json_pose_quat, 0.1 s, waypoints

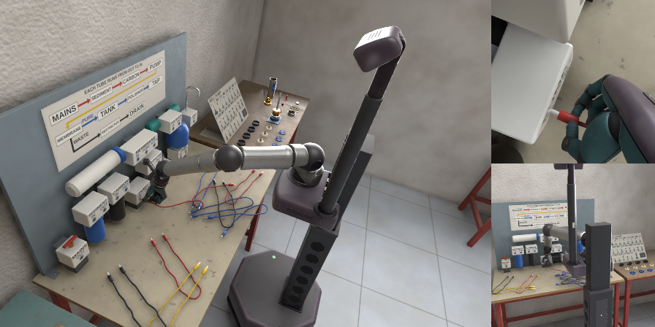R 697 231 55, 35 60 -72, -1 -77 -64, 0, tips 18 36 105, 18 58 109, 6 45 62, -10 43 56, -22 42 51. Base. Camera 40 1081 1161, 20 -76 -62, -92 -36 14
{"arm": {"position": [0.697, 0.231, 0.055], "rotation": [0.335, -0.925, 0.067, -0.165], "gripper": 0.000, "thumb": [0.018, 0.036, 0.105], "index": [0.018, 0.058, 0.109], "middle": [0.006, 0.045, 0.062], "ring": [-0.010, 0.043, 0.056], "little": [-0.022, 0.042, 0.051]}, "base": [0.000, 0.000, 0.000]}

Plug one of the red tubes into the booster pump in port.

{"arm": {"position": [0.710, 0.231, 0.061], "rotation": [0.334, -0.925, 0.072, -0.165], "thumb": [0.022, 0.063, 0.083], "index": [0.027, 0.024, 0.078], "middle": [0.006, 0.045, 0.063], "ring": [-0.010, 0.044, 0.055], "little": [-0.021, 0.041, 0.052]}, "base": [0.000, -0.001, 0.000]}
